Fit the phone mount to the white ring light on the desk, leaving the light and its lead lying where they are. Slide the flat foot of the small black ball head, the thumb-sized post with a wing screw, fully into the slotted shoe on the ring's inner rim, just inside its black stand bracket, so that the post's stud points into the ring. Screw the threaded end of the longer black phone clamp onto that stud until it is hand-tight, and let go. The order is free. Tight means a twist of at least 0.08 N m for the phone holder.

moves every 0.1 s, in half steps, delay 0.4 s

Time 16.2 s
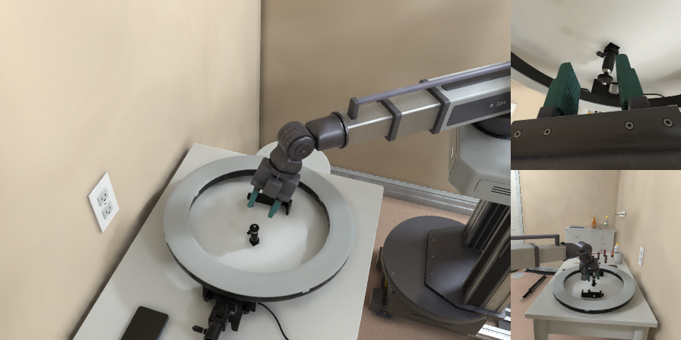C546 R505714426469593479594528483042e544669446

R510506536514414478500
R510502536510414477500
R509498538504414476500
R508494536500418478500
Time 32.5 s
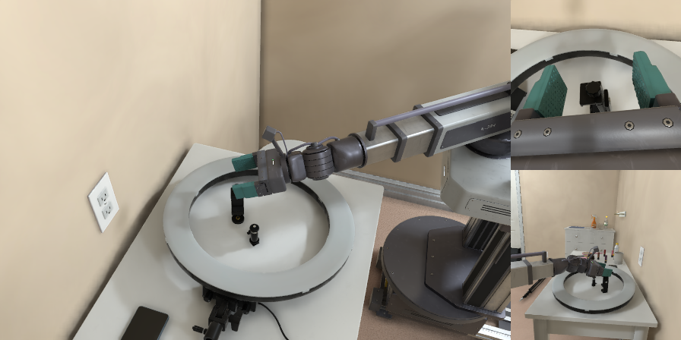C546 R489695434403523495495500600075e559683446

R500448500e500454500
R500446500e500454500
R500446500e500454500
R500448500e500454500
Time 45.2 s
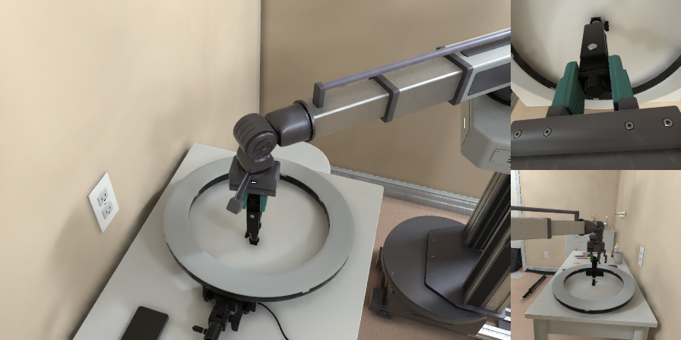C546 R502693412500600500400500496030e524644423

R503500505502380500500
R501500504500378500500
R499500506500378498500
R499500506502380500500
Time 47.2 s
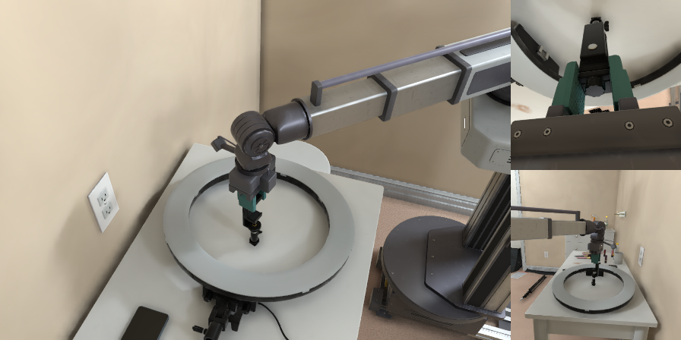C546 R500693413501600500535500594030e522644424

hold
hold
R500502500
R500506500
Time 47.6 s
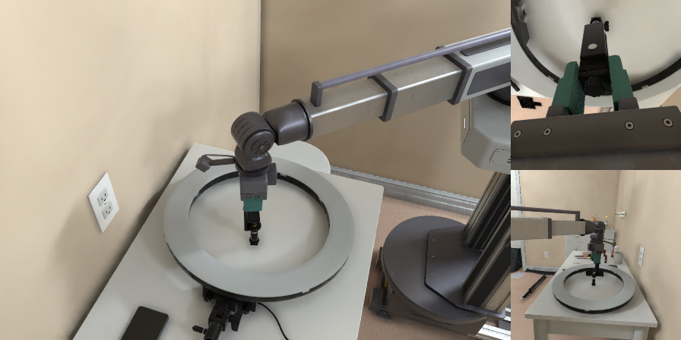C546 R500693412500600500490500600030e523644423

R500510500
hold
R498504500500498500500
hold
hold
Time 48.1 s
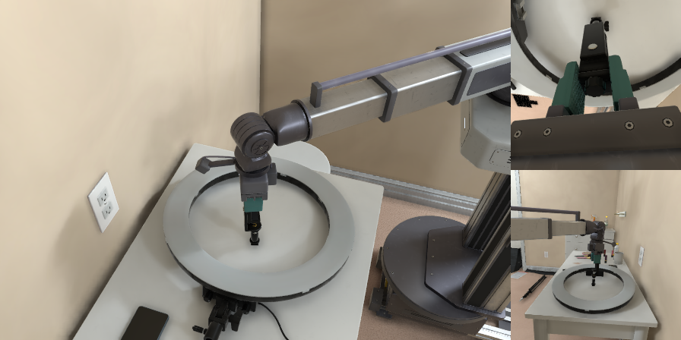C546 R500694412500600500491500600030e523645423

hold
R498506500
hold
hold
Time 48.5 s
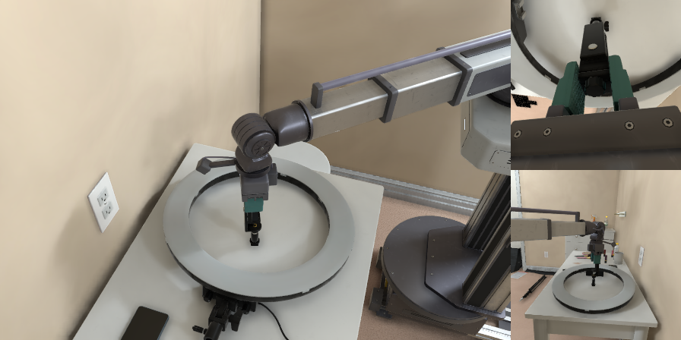C546 R500694413500600500490500599030e522645423

hold
R498506500500530498500
R498506502500562498500
R497506504498588498500
R497506504498604498500
R500506502500612498500
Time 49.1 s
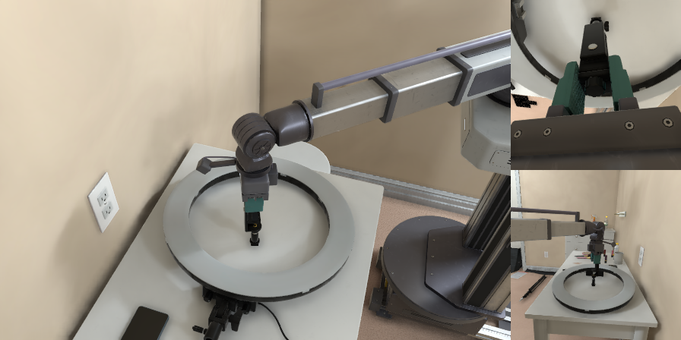C546 R501694413500600500491500600030e522645423

R500506502500614498500
R500506502498614498500
R500506502498614500500
R500506500498612500500
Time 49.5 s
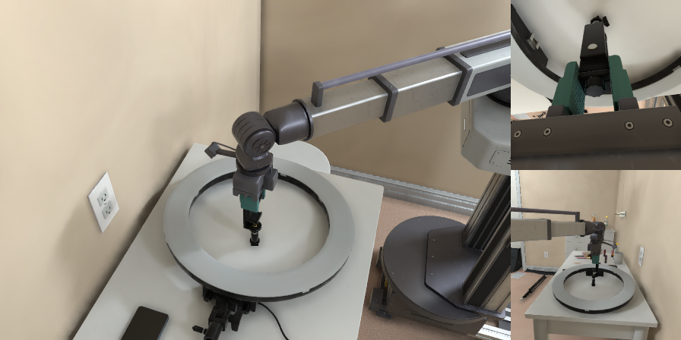C546 R501694414500600499553501585030e523646424

R500506498498612500500
R500506498498614500500
R501506496498616500500
R499506496498616500500
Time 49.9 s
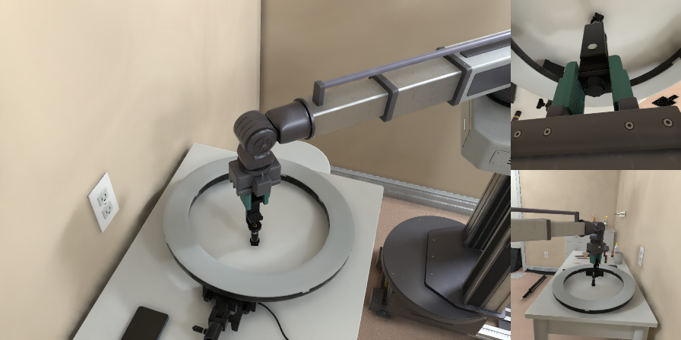C546 R501694414499600499598501521030e524646425

R499506496498614500500
R497506495498614500500
R497506493498614502500
R497506493500614502500
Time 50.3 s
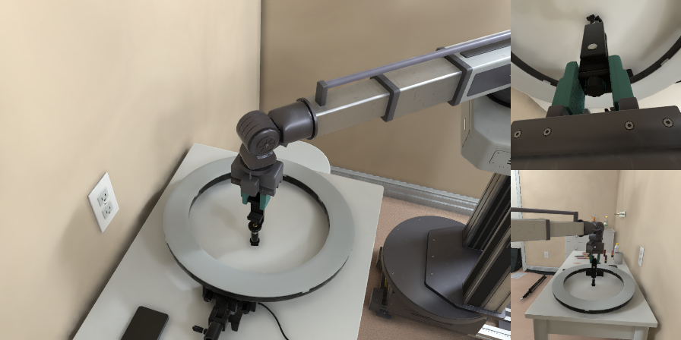C546 R503694414499600499583500444030e525646425

R495506493500614500500
R493506495498614500500
R492506497500616500500
R492506497500614500500
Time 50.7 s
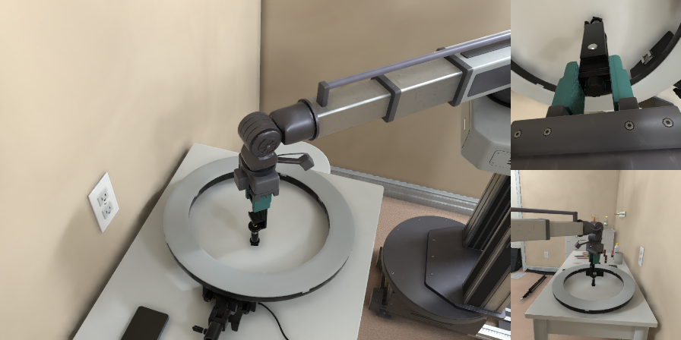C546 R503694413499600500518500402030e526646424

R492506497500614500500
R492506497500614500500
R492506499502614500500
R492504499500614498500
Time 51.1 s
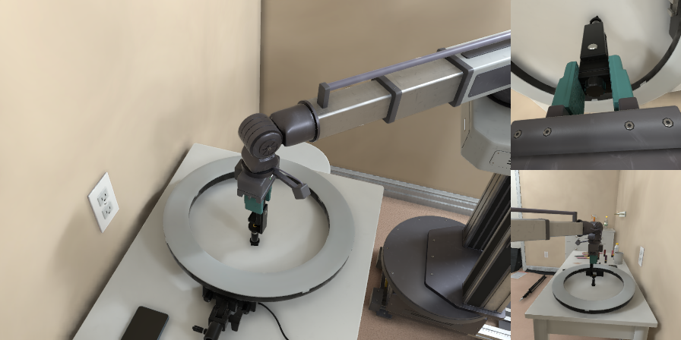C546 R503694412499600500442499419030e525646423

R492504501500614498500
R492504501500614498500
R494504501500610498500
R494504501500594498500
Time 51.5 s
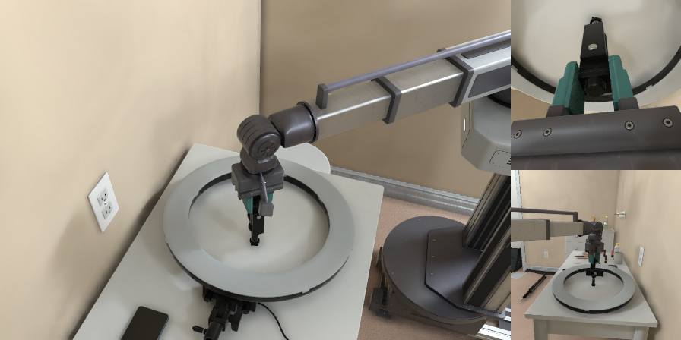C546 R502694412499600500401499485030e524646422

R496504501500572500500
R498504502500542500500
R498504500
hold
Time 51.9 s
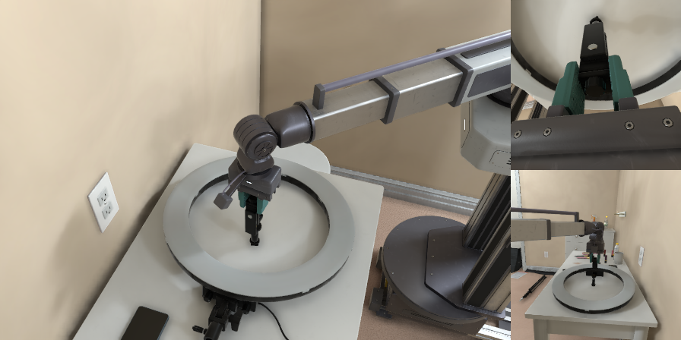C546 R501694412500600500419500559030e523646422

hold
R498502500
R498498500
R498494500
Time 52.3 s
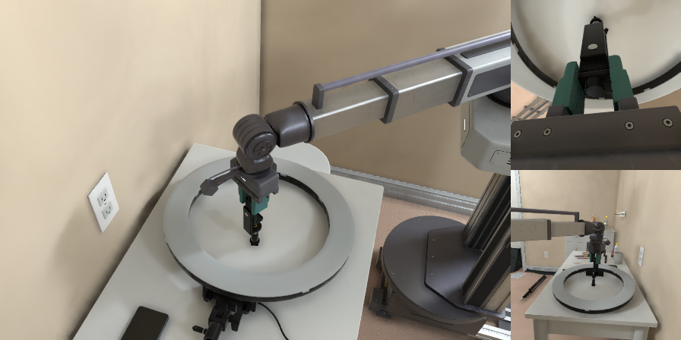C546 R501694412499600500437500577030e523646423

hold
hold
hold
R500500498500496498500
R502500498500470498500
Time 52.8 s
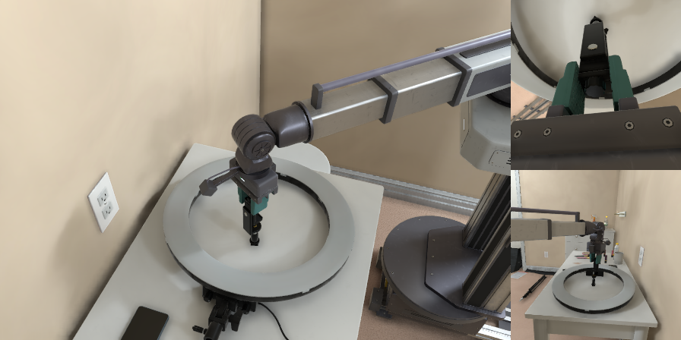C546 R500693412500600500437500577030e523644423

R502500498500436500500
R502500498500408500500
R504500499500392500500
R506500499500382500500
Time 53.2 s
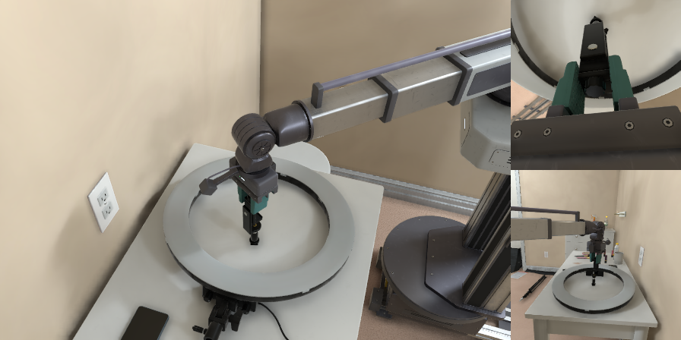C546 R501693412500600500434500575030e523644422

R506500501500380500500
R504500501500378500500
R504500503500380500500
R504500503500378500500
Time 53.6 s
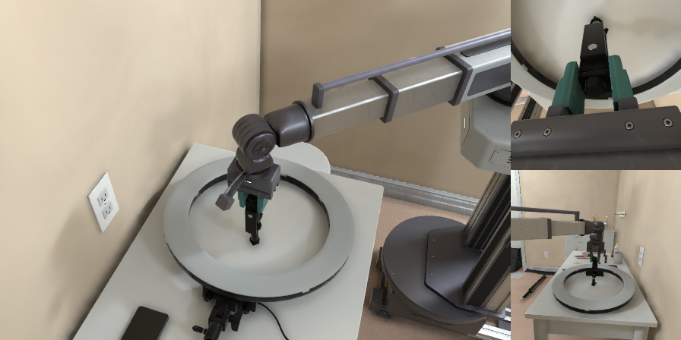C546 R501693412500600500402500518030e524644422

R503500505500380500500
R501500504502380500500
R501500504502380500500
R501500504500378500500
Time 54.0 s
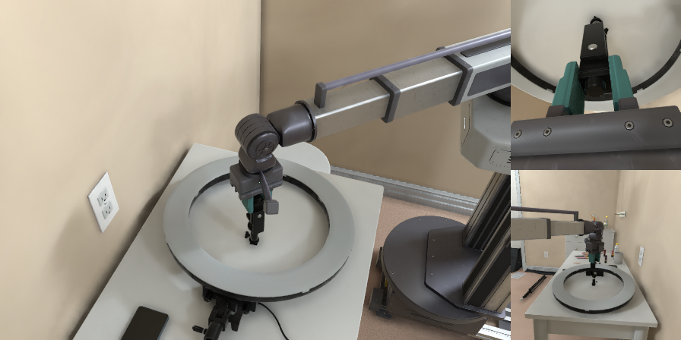C546 R502693412500600500422500437030e525644423

R499500506500380500500
R497500506500378500500
R497500504502380500500
R495500503502378500500
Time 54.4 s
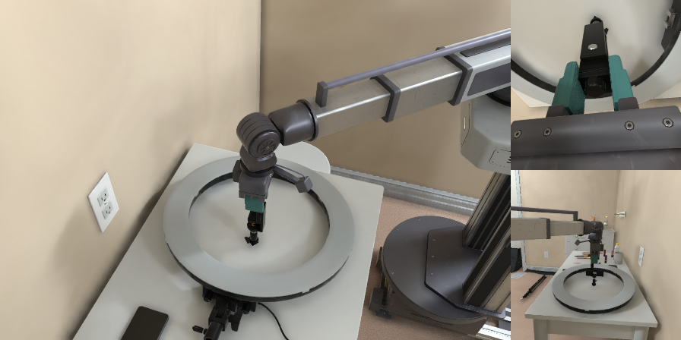C546 R503693413499600500497500400030e525644424

R495500503500380500500
R496500501500380500500
R496500499500378500500
R496500499500380500500
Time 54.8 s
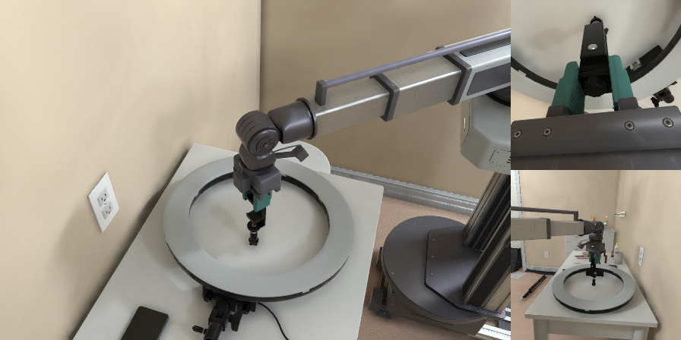C546 R502693414499600500575500433030e525644424

R494500499500378500500
R496500497500380500500
R497500495500378500500
R497500495500378502500
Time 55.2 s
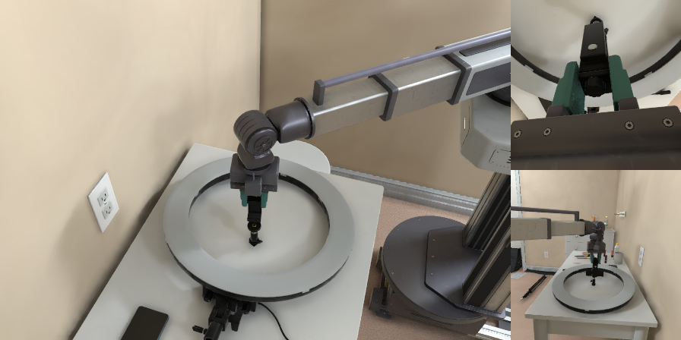C546 R501693414500600499599500513030e523644425

R499500496500382502500
R501500496500402500500
R501500496500426500500
R500500498500458500500
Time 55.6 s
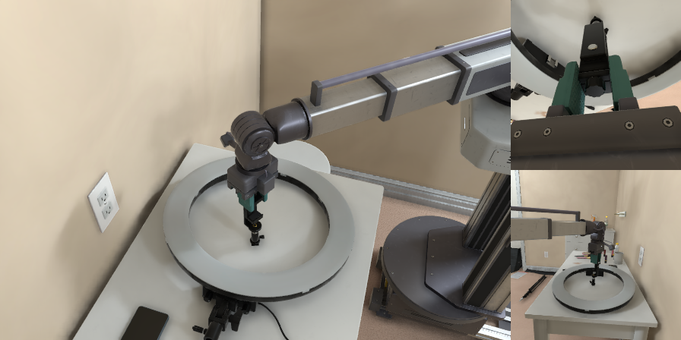C546 R500693413501600500554500584030e522644424

R500500500500484500500
hold
hold
hold
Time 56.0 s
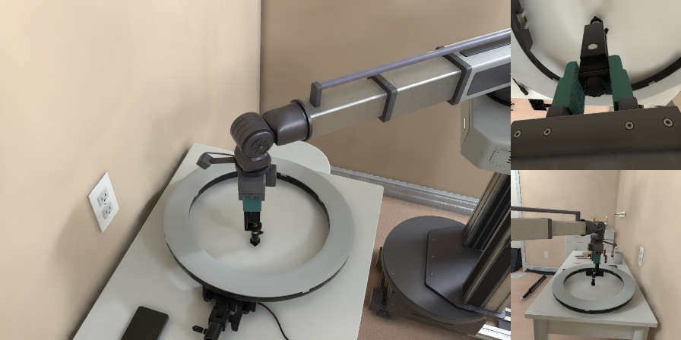C546 R500693412501600500493500600030e523644423

R500502500
R500508500
R500510500
hold
hold
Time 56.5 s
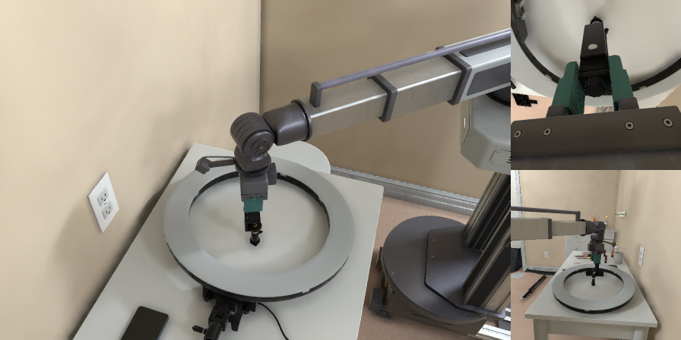C546 R500693412501600500490500599030e522644423

R498506500500504498500
R498506502500528498500
R498506502500558498500
R497506504500586498500
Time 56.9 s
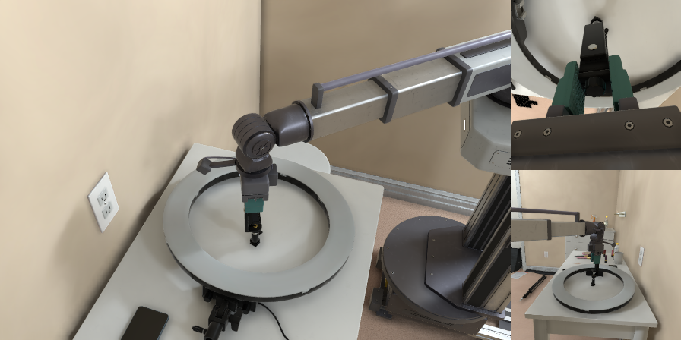C546 R501694412500600500490500600030e522646423

R499506504500604498500
R499504504500612498500
R500504502498614498500
R500504502498614498500
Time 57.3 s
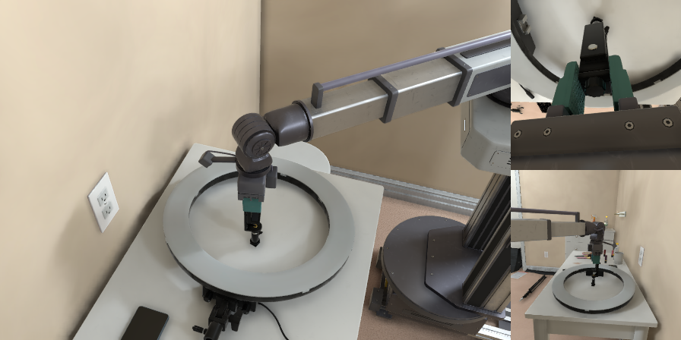C546 R501694413500600500525500597030e522646423

R500504502498612498500
R500504500498614498500
R500504498498614498500
R500504498498612500500
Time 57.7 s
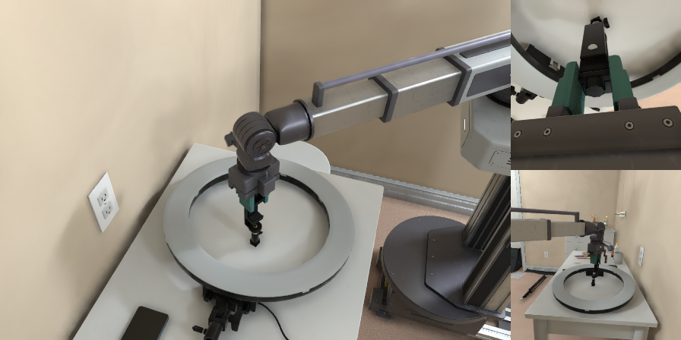C546 R501694414500600500587501549030e523646424

R500504498498612500500
R501504496498614500500
R499504496498614500500
R499504496498614502500
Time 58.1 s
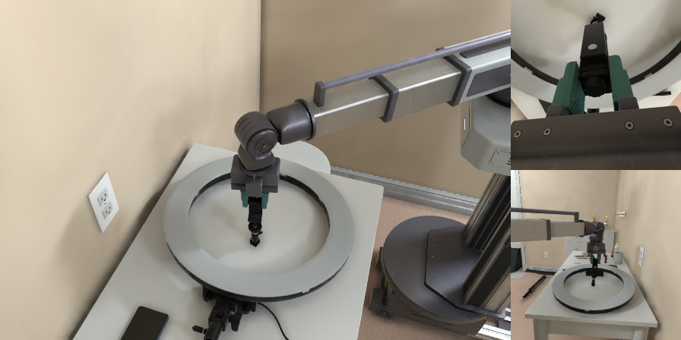C546 R502694414500600500596500472030e524646425

R499504496498616502500
R497504495498614502500
R495504495500612500500
R495504495500614500500
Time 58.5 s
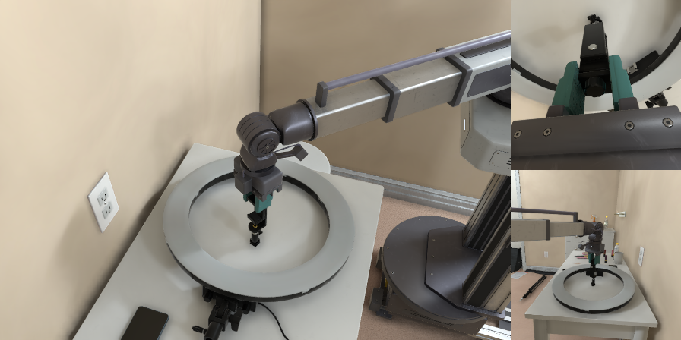C546 R503694413500600499547500411030e525646424

R495504495500614502500
R494504497500614502500
R492504497500614500500
R492504497502612500500
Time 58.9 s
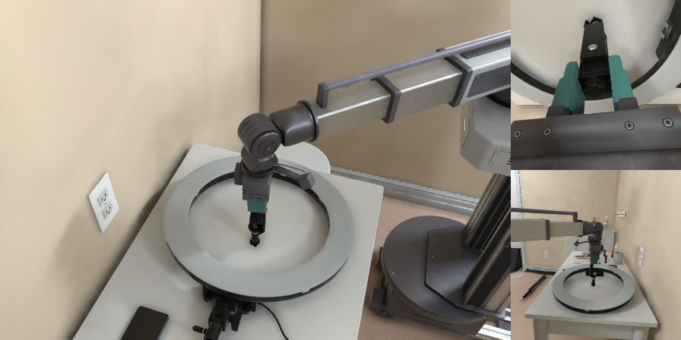C546 R503694412500600500468499405030e525646423

R492504499502614500500
R492504499502614500500
R492504501502614500500
R494504501502616498500
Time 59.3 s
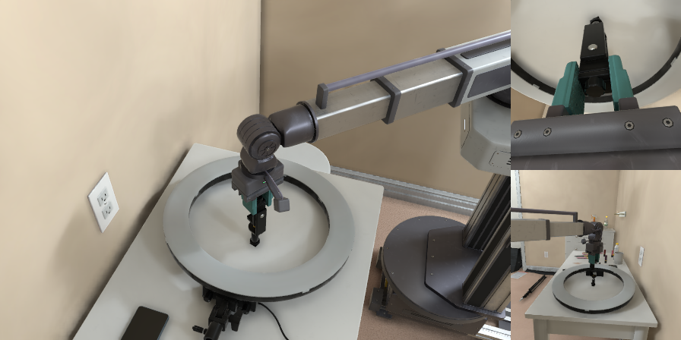C546 R502694412499600499410499457030e525646423

R493504503500612498500
R495504503500594498500
R496504501500570498500
R498504502502540500500
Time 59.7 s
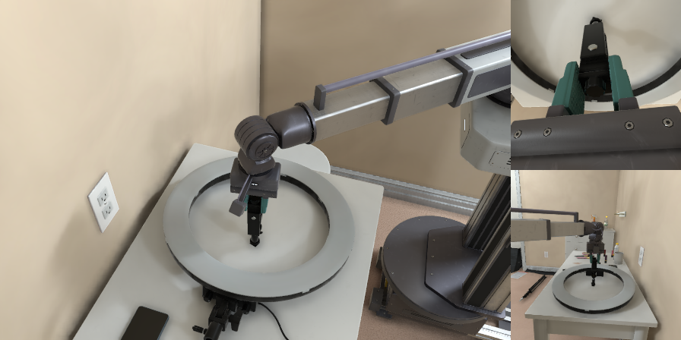C546 R501694411499600500406499535030e523646422

R498502502502516500500
hold
hold
hold
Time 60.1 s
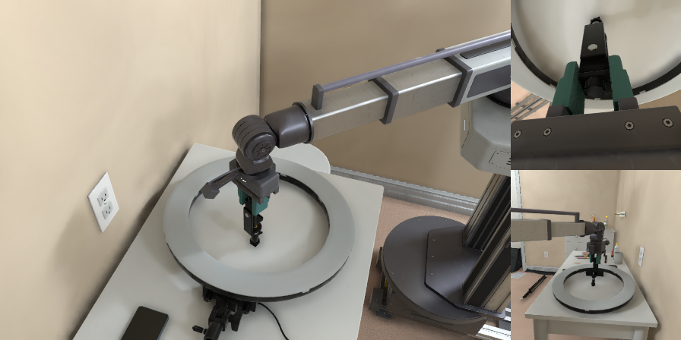C546 R501694412500600500435500576030e523646422

hold
R500498500
R500496500
hold
R500496500
hold
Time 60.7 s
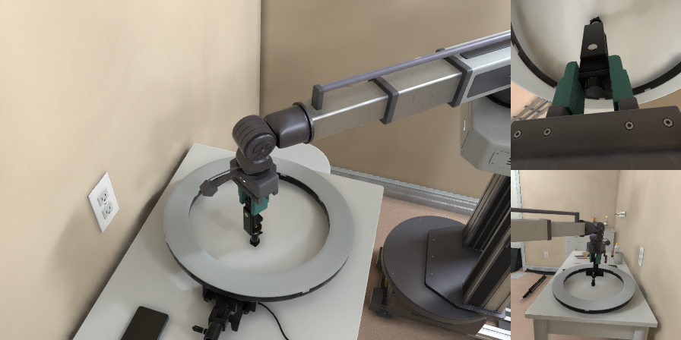C546 R501694412500600500437500577030e523646422

hold
hold
R502498500498470500500
R504498501498438498500
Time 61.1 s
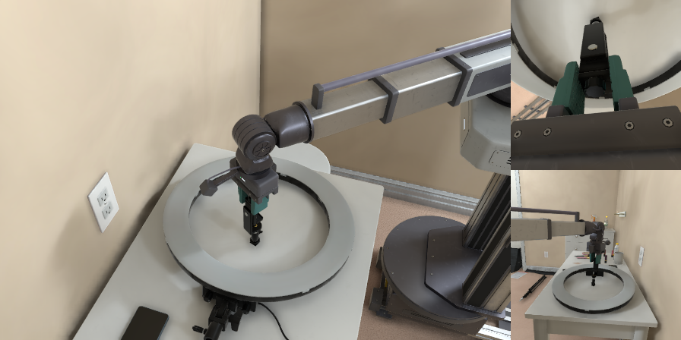C546 R501694412500600501437499577030e523645422

R504500499498410498500
R504500499500396500500
R504500499500388500500
R506500501500388500500
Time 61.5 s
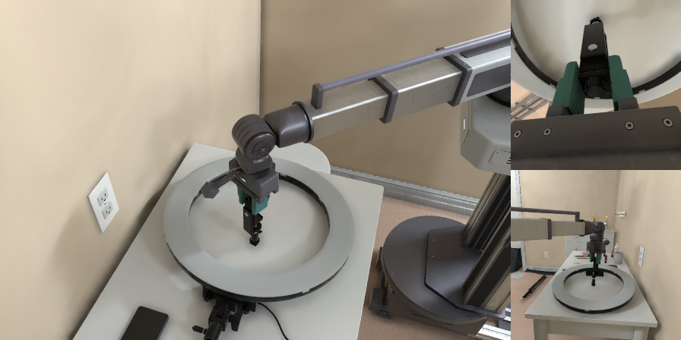C546 R501693412500600500422500562030e523645423

R504500501500388500500
R504500503500386500500
R504500503500384500500
R503500505500386500500
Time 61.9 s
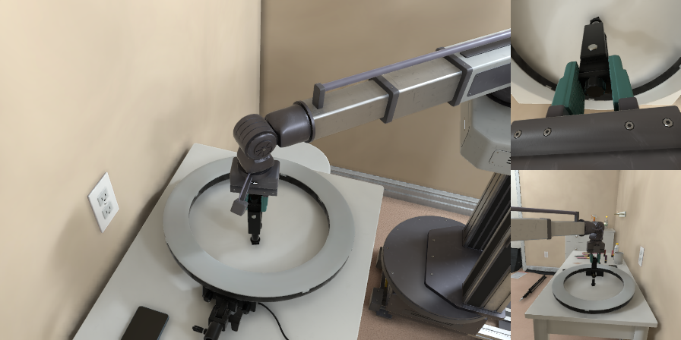C546 R502694412501600500400501491030e524645423

R503500505500386500500
R501500504500388500500
R501500504500388500500
R499500504502386500500
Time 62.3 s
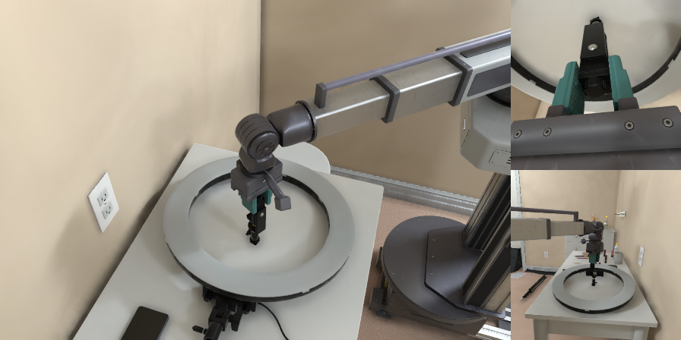C546 R503693412500600500439500421030e525645423

R499500506502384500500
R497500504500384500500
R497500504500388500500
R495500503500386500500
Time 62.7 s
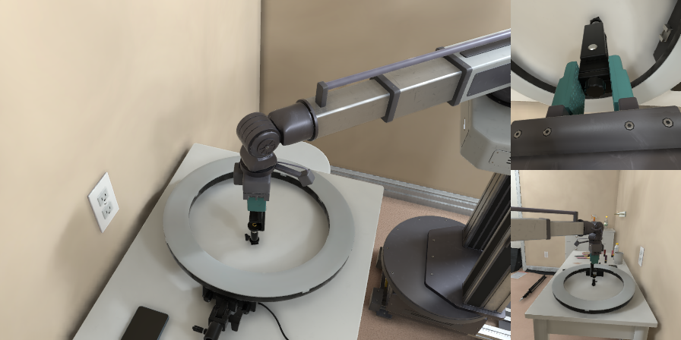C546 R503693413500600500514500401030e525645424

R495500503502386500500
R496500501502386500500
R496500499500386500500
R496500499500386500500
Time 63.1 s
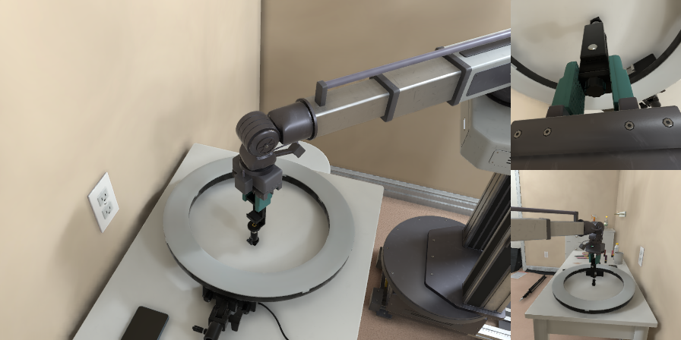C546 R502693414500600500583500444030e525645425

R494500499500386500500
R496500497500388500500
R497500495500386500500
R499500496500386500500
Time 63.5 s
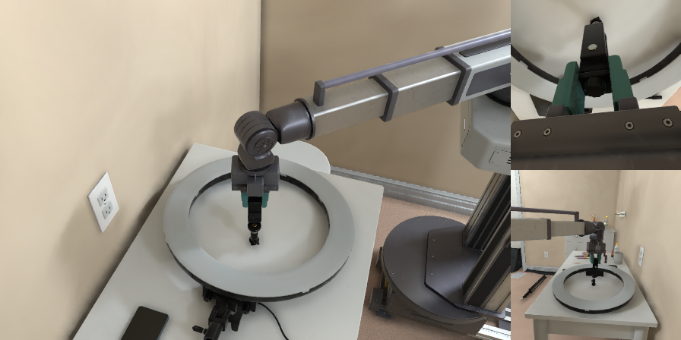C546 R501693414500600500598500522030e524645425

R499500496500384500500
R499500496500390500500
R499500496500408500500
R500500498500428500500
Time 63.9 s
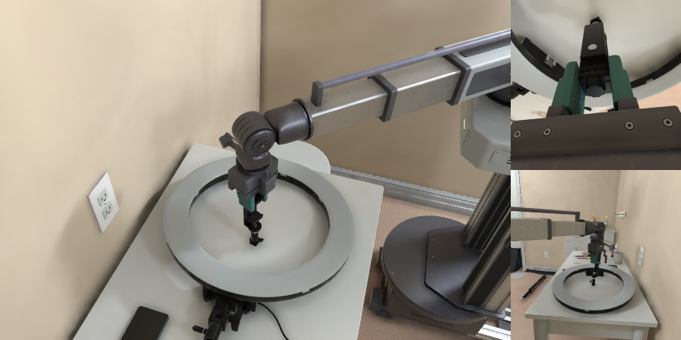C546 R500693413500600500552500586030e523645424

R500500498500460500500
hold
R500500500500498500500
hold
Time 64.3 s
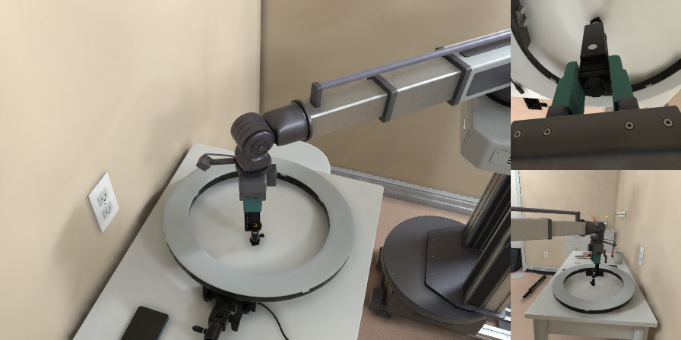C546 R500693413500600500487500599030e523645423

hold
R500502500
R500506500
R500510500e502512500
R500510500e502510500
hold
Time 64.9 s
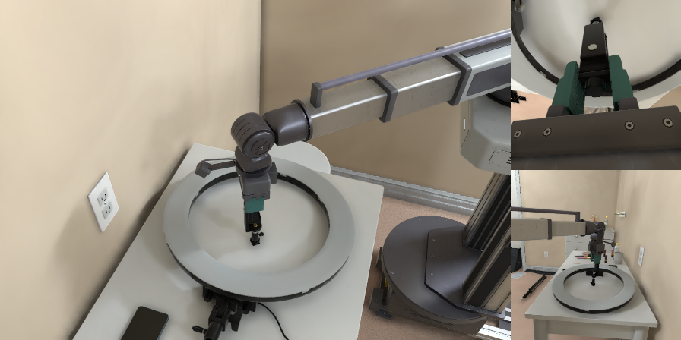C546 R500694413500600500481500598030e523645423

hold
R494506497500500500500
hold
hold
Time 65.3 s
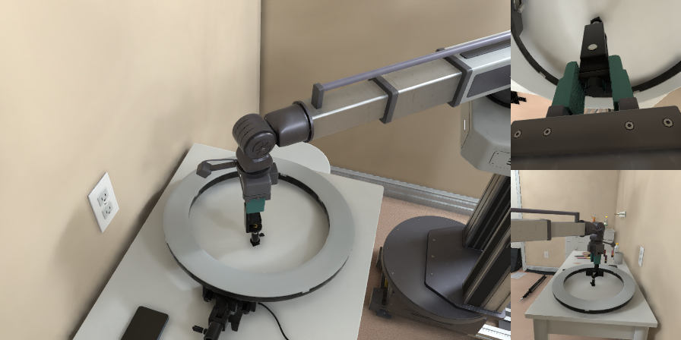C546 R501694413499600499481500598030e523646423

R494506499500500500500
hold
hold
hold
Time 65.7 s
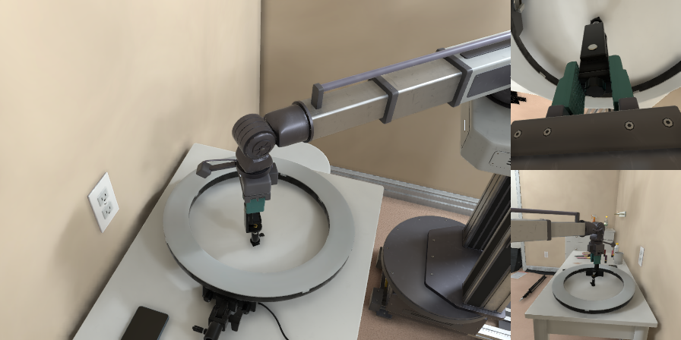C546 R501694413500600500481500598030e522646423

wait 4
R496508499
hold
R494506497
hold
hold
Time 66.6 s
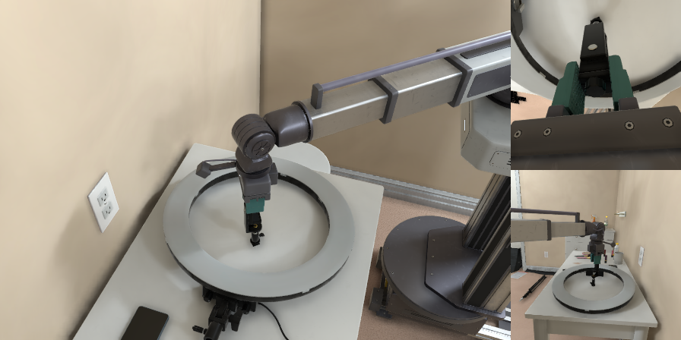C546 R501694413500600500481500598030e522646423

R494506499500500500500
hold
hold
hold
